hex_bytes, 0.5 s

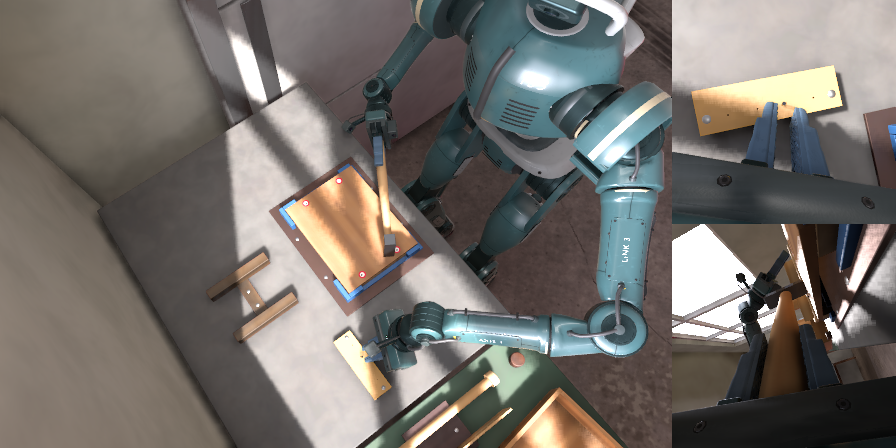R 51 1113 623, 0 0 -100, 18 98 0, 29. L 16 1132 182, -50 86 -11, -22 0 98, 14. Base. Camera 1185, -5 92 39, 100 5 0

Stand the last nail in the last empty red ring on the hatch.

7306087CA9267D5814FFF800800800800800800E07800800800
